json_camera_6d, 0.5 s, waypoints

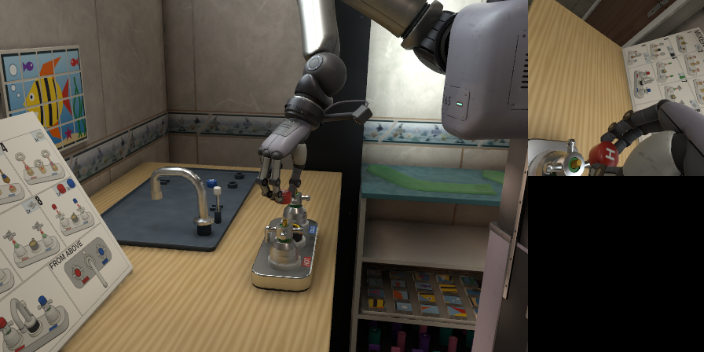R 31 26 769, -1 96 29, -75 18 -63, 19, tips 13 23 104, 20 54 105, 5 55 104, -9 36 47. Base. Camera 396, 1 -96 -29
{"arm": {"position": [0.031, 0.026, 0.769], "rotation": [0.660, 0.226, -0.717, -0.751, 0.184, -0.634], "gripper": 0.019, "thumb": [0.013, 0.023, 0.104], "index": [0.020, 0.054, 0.105], "middle": [0.005, 0.055, 0.104], "ring": [-0.009, 0.036, 0.047]}, "base": [0.000, 0.000, 0.000]}

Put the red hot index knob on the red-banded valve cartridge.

{"arm": {"position": [0.033, 0.035, 0.770], "rotation": [0.668, 0.221, -0.710, -0.744, 0.187, -0.642], "gripper": 0.003, "thumb": [0.015, 0.039, 0.099], "index": [0.019, 0.045, 0.102], "middle": [0.005, 0.049, 0.102], "ring": [-0.009, 0.036, 0.047]}, "base": [0.000, 0.000, 0.000]}
